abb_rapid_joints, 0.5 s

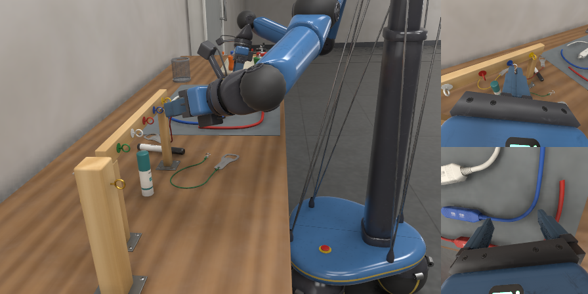R joints -24 5 110 11 -100 -169, 456 -4 51, 15 27 -95, 29 -93 -22, 94. L joints 77 54 26 70 -96 66, 412 742 174, 88 -36 -31, -43 -88 -19, 4. Torso joints 705. Base. Camera 117 1437 409, 25 -88 -40, -97 -26 -5
T_ROB_R: MoveAbsJ [-23.9,5.3,110.2,11.0,-100.4,-168.7], vmax, fine, tool0;
T_ROB_R: g_MoveTo 94.0;
T_ROB_L: MoveAbsJ [77.3,54.1,26.0,70.3,-96.1,66.0], vmax, fine, tool0;
T_ROB_L: g_MoveTo 4.0;
Set_torso [705.4];
Set_base [0.0,0.0,0.0];

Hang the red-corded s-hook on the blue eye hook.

T_ROB_L: MoveAbsJ [77.7,58.7,16.3,69.7,-94.6,61.1], vmax, fine, tool0;
T_ROB_L: g_MoveTo 0.0;
Set_base [0.0,0.1,0.0];
